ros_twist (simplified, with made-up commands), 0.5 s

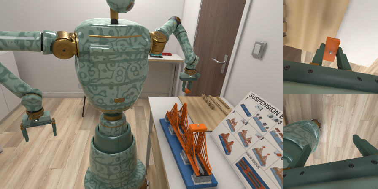R 152 -398 790, 0 0 -100, 0 -100 0, 110. L 81 500 887, -1 0 -100, -24 -97 0, 31. Base. Camera 965 -249 1376, -81 38 -44, 40 92 5

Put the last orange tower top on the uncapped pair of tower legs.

right_twist: {linear: {x: 0.000, y: 0.000, z: 0.000}, angular: {x: 0.00, y: 0.00, z: 0.00}}
right_gripper: {position: 0.110}
left_twist: {linear: {x: 0.209, y: -0.104, z: 0.077}, angular: {x: -0.02, y: 0.00, z: -0.97}}
left_gripper: {position: 0.028}
cmd_vel: {linear: {x: 0.000, y: 0.000}, angular: {z: 0.000}}
